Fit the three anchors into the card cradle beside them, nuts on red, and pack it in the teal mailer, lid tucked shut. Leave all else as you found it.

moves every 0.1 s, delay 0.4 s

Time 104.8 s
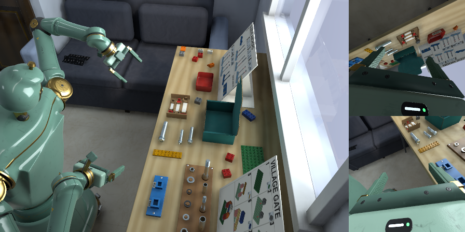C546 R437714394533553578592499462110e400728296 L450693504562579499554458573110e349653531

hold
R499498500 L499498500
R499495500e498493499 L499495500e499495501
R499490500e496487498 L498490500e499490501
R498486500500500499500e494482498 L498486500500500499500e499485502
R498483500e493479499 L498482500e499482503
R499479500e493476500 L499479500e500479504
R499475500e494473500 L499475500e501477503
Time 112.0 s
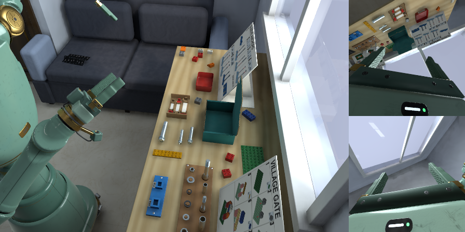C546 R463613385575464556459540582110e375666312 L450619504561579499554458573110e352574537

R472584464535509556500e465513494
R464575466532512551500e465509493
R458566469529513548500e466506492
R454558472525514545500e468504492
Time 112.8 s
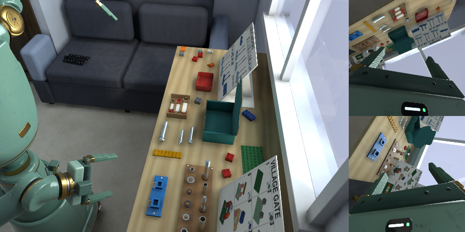C546 R450682358570549552524415547110e348679309 L450619504561579499554458573110e352574537

R454522484512513531500e478496493
R457517486510512528500e479495494
R461513488508510525500e482495495
R466509489506509522500e485495495
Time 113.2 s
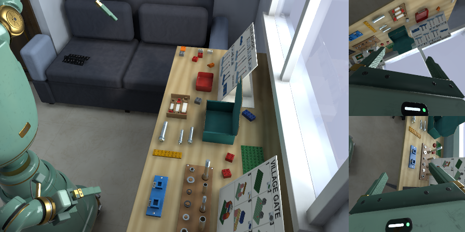C546 R429699348547568556576436514110e335680306 L450619504561579499554458573110e352574537

R470507491505508519500e487495495
R474505492504506516500e489495496
R479503493503505513500e492496497
R484502495502504510500e494497497
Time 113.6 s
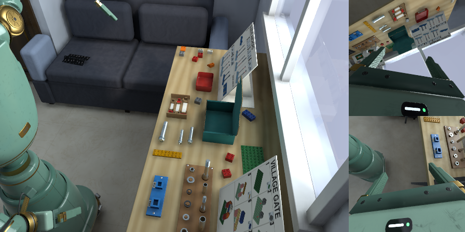C546 R409707342526575561596475490110e323678303 L450619504561579499554458573110e352574537

R489501497501503507500e496497498
R493500498500501505500e498498499
R497500499e500499499
R500500499500500500500
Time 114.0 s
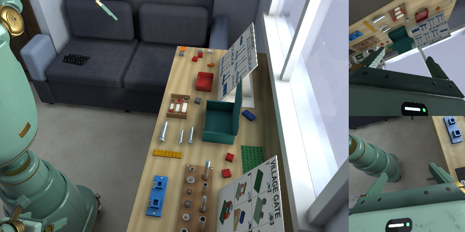C546 R400708339516576563598494482110e319676302 L450619504561579499554458573110e352574537

hold
R500500500
hold
L500501498499500500500
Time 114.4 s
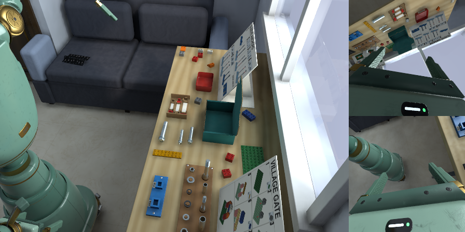C546 R397709338513577563598500480110e318675302 L450619504561579499554458573110e352573537

L501505492495501500500
L502511482490503501500e506509505
L502517472483505502500e509513507
L502520461476505503500e513520510
L502520452469505504500e517528513
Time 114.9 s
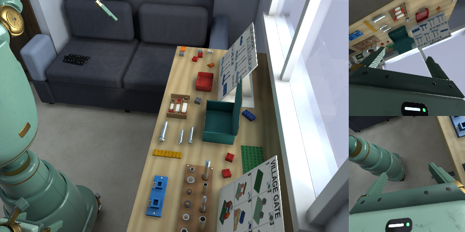C546 R398709338513577563598500480110e318676302 L450619503561579498554459574110e352574537

L501518445463504505500e519536514
L500513442457501506500e519543514
L501505444451498509500e518551514
L503498451447493511500e516555511
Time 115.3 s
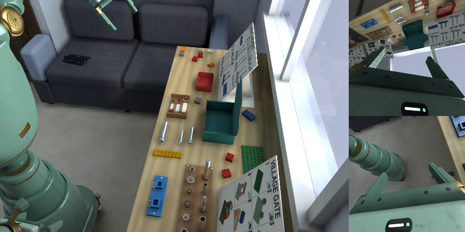C546 R398709338513577563598500480110e318676302 L451627489558577472560484578110e356579540

L508494463444488514500e514562507
L514495478443483519500
L520503495444478524500
L523516508446475528500
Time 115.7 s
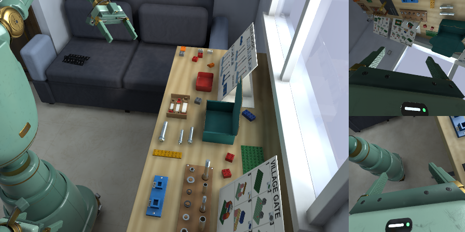C546 R398709338513577563598500480110e318676302 L452631465551549430557541571110e364596546

L522533519449472532500e491569489
L517553524454471537500e485568484
L507571523459472540500e480563479
L494582517464474542500e476556476
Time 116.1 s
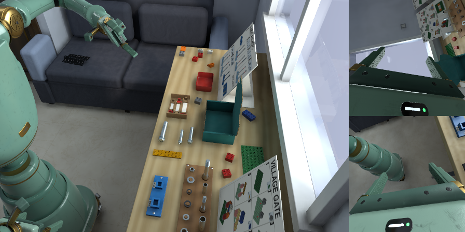C546 R398709338513577563598500480110e318675302 L458632458566504425520595522110e368623548

L481587509468476543500e474550473
L470585499473480542500e473544472
L462577490477485539500e473537472
L457567484481489536500e475530474
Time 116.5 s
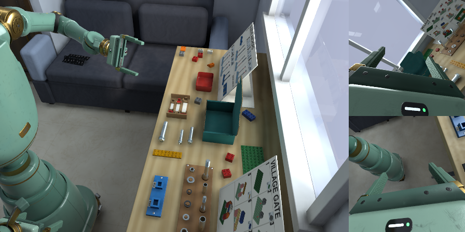C546 R398709338513577563598500480110e318676302 L464656467590507456472585456110e362651541

L457554481485492531500e478523476
L460541481488494526500e481517480
L467530483490496520500e485512484
L476519487493498514500e490508489
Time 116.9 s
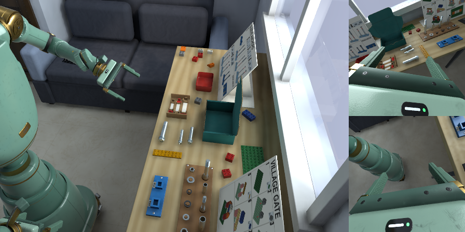C546 R398709338513577563598500480110e318676302 L450690466583547470451536421110e350670530

L487510493497500508500e495505494
L495504498499500504500e499502498
hold
L500499500500500500500
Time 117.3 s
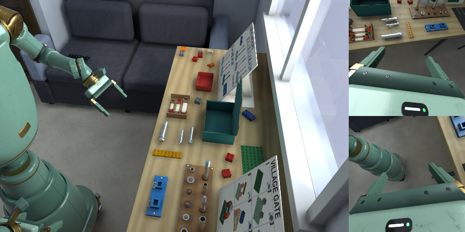C546 R398709338513577563598500480110e318676302 L435706458566567465450504413110e341678520

hold
hold
B502503500
B505507500
B509512501
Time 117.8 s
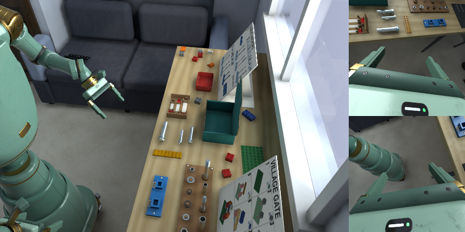C546 R398709338513577563598500480110e318676302 L433708457562570464450500413110e340679519

B512517501
B516521501
B519526501
B522531502
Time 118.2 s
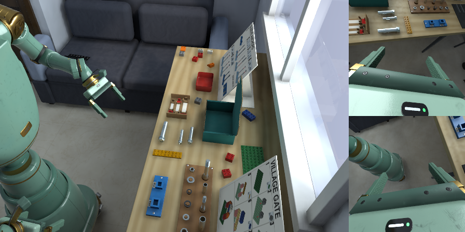C546 R399709340513577563598500480110e319676303 L434708459562569464450500413110e341679520

B525534502
B528538502
B531541502
B532544502
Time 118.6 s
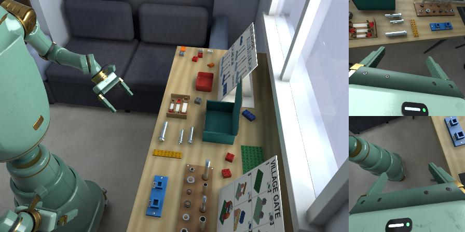C546 R410709350513577563598500480110e331676314 L444708469563569465451500413110e352679531

B534547503
B535548503
B536549502
B537551502
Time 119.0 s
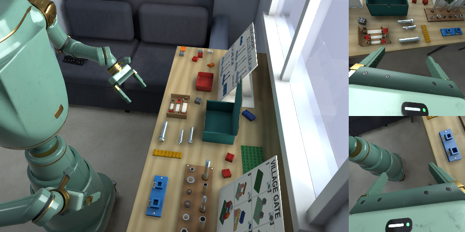C546 R424709364513577563598500481110e343676325 L457708483563569465451500413110e362679542

B538551503
B537551503
B536550503
B536549503
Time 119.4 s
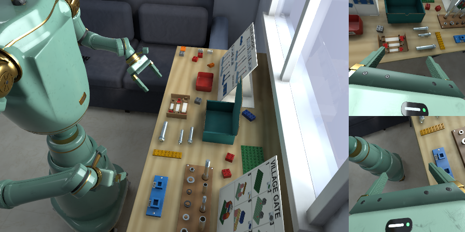C546 R442709383512577563598500482110e361676343 L475708503563569465452500412110e379679560

B535547502
B533545502
B531542502
B529539502
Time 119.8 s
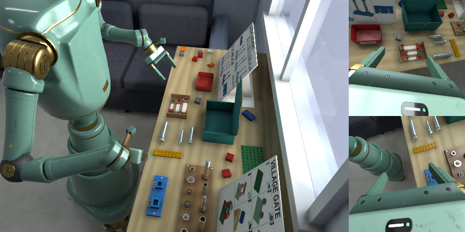C546 R462709404511577563598500482110e381676363 L494708523563569466453500412110e397679580

B526536502
B523532502
B520528502
B517523501
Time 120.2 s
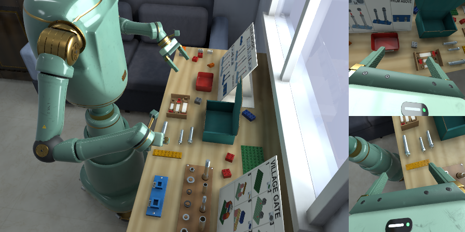C546 R479709421511577563599500483110e399676380 L510708541563570466453500412110e414679598

B514518501
B511514501
B507509500
hold
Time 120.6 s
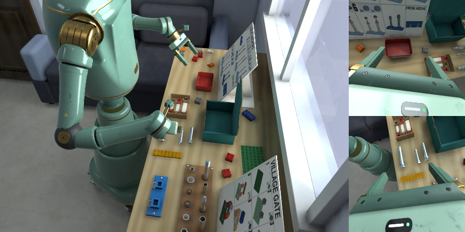C546 R490709434511577563599500484110e411676393 L521708554564570467454500411110e425679611

hold
hold
hold
hold
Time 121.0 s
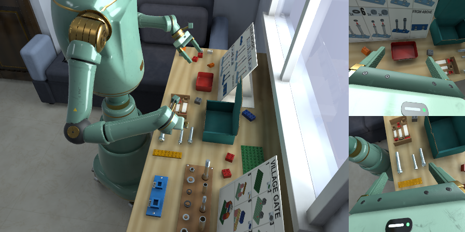C546 R495709438511577563599500484110e417676399 L526708559564570467454500411110e430679616

hold
hold
R503508502500500500460
R507519505500500500460
